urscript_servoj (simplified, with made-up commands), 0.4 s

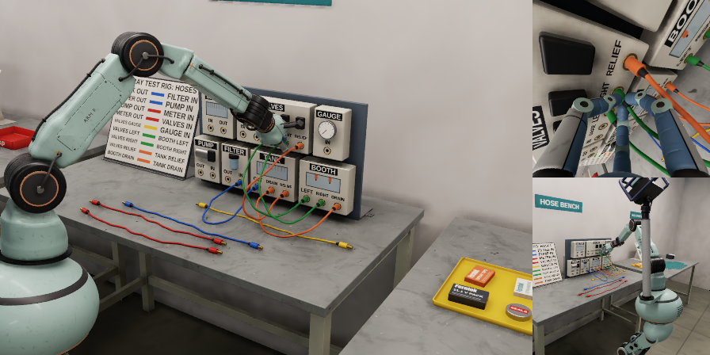R joints 27 31 86 84 31 94, 681 -225 236, 81 11 -57, -58 18 -79, 8, tips 0 -8 145, 10 9 147, -11 9 146. Torso joints 256. Base. Camera -787 -1092 748, 79 50 -35, 53 -84 1
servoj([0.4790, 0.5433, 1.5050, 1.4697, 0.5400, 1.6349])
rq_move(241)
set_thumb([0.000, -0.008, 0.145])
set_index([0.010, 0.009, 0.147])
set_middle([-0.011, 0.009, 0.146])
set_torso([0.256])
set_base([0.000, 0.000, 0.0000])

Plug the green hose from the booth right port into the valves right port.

servoj([0.4721, 0.5582, 1.4868, 1.4796, 0.5343, 1.6307])
rq_move(255)
set_thumb([0.000, -0.006, 0.145])
set_index([0.003, 0.002, 0.143])
set_middle([-0.004, 0.001, 0.143])
set_base([0.000, 0.000, 0.0001])
